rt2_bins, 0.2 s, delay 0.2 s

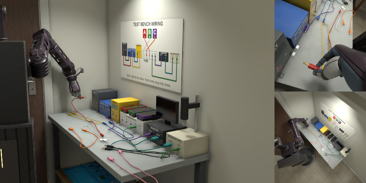R 448 -386 108, 38 -24 -89, -92 -8 -37, 2, tips 13 28 105, 14 47 106, 5 38 53, -8 36 47, -18 35 43. Base. Camera -1546 -235 523, 95 -25 -19, -26 -97 0

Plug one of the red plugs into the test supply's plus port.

0 132 121 108 129 128 130 255 128 130 127 128 126 127 128 128 128 128 128 128 128 128 128 128 128 128
